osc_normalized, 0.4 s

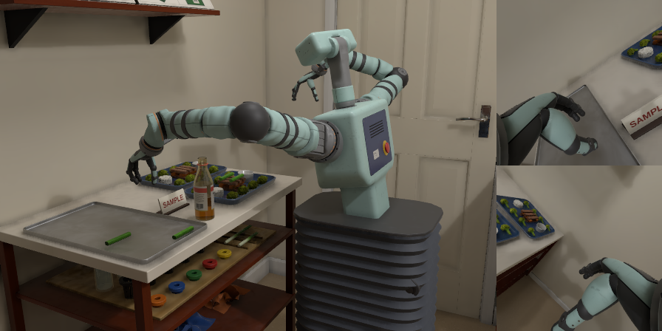R 355 -340 277, 0 0 -100, 100 0 0, 81, tips 13 -10 103, 18 89 104, 3 90 105. L 481 462 128, 3 -21 -98, -99 -13 0, 40, tips 13 -13 105, 20 -65 106, 6 -66 106. Base. Camera -468 1455 508, 50 -83 -25, -86 -52 -2

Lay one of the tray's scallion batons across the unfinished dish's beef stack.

[-0.002, 0.001, 0.001, 0.000, 0.000, 0.000, -1.00, 0.000, 0.000, 0.000, 0.000, 0.000, 0.000, 0.000, 0.000, 0.000, 0.000, 0.000, 0.000, 0.000, 0.000, 0.000, 0.00, 0.000, 0.000, 0.000, 0.000, 0.000, 0.000, 0.000, 0.000, 0.000, 0.052, -0.047, 0.114]
